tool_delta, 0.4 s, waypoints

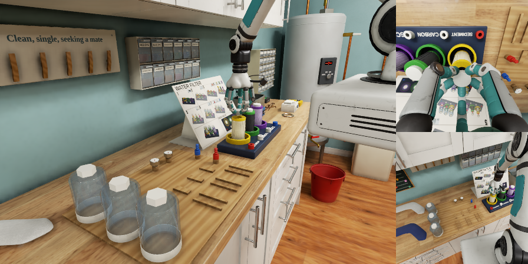R 161 246 966, 0 100 0, -100 0 -6, 33, tips 0 -23 146, 22 -7 147, 14 20 146, -15 20 146, -23 -7 146. Base. Camera 416, -1 33 94, 100 3 0

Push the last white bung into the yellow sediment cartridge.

R500499519500500500485t500509496i487505493m492489494r508489494l511504494
